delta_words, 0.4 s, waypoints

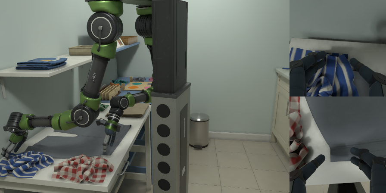R -212 607 1193, -25 97 5, 19 0 98, 56, tips 0 -37 145, 12 36 146, -12 36 146. L -705 618 1171, -50 86 4, 19 7 98, 52, tips 0 35 145, 12 -33 146, -12 -34 147. Base. Camera 1451, -1 28 96, 100 3 0

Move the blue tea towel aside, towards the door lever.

R right 0 open 1t500500500i500501500m500501500 L right 1 down 10 tipaway 0 close 1t500500500i500499500m500500500 B500500500
